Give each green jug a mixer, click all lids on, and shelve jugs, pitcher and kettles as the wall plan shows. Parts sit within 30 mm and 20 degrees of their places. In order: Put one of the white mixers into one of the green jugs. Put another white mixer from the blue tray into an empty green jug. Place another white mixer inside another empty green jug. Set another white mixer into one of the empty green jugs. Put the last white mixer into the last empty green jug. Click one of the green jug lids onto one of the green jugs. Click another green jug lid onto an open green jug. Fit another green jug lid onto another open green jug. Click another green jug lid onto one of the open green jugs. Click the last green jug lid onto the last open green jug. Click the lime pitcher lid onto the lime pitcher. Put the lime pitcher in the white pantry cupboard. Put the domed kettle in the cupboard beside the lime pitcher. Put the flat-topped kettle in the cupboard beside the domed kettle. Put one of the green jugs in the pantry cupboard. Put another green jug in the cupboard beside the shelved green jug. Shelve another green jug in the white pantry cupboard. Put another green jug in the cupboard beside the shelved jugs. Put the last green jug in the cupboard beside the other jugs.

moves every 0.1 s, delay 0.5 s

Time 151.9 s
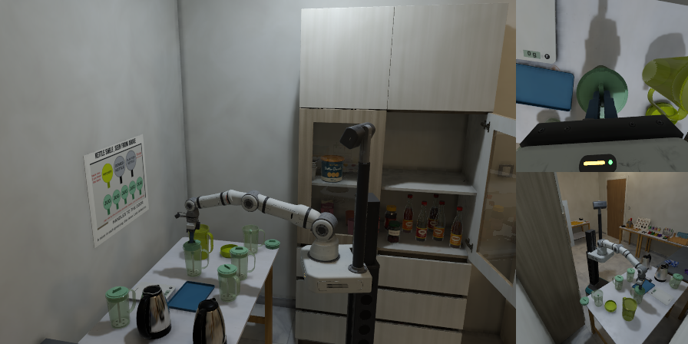C516 R398764820491600500502500600007e488687784

R500516500
R499520500
hold
R500521499
R500520499500500498500
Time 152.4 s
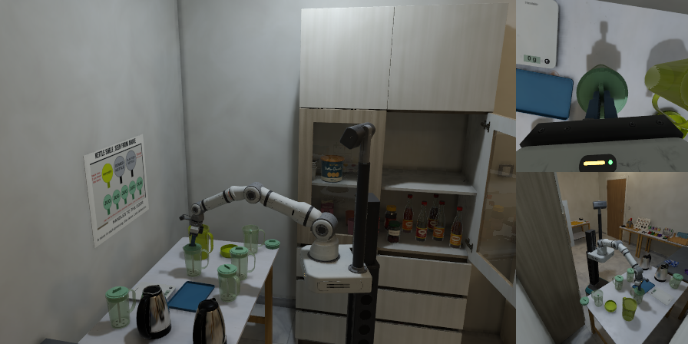C516 R399768820479598500502500600007e491676785

hold
R500516500
R501512500
R501504499
R502496499
